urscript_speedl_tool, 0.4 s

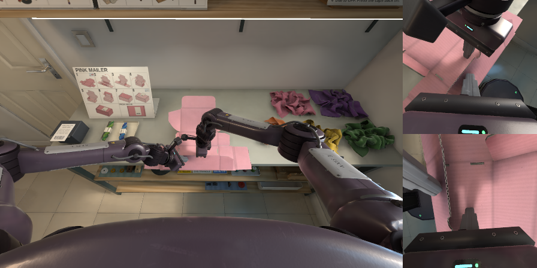R -16 695 367, -17 98 4, -2 -4 100, 0. L -79 653 313, 48 82 31, 54 0 -84, 0. Base. Head 0 54. Camera 1561, 0 81 58, 100 0 0

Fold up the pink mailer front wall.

speedl(in_tool([0.000, 0.000, 0.000, 0.01, 0.00, 0.01]), a=5) # right
rq_move(255) # right
speedl(in_tool([-0.045, 0.089, -0.068, 0.09, 0.14, -0.12]), a=5) # left
rq_move(255) # left
set_base([0.000, 0.000, 0.000])
set_head([0.00, 0.00])
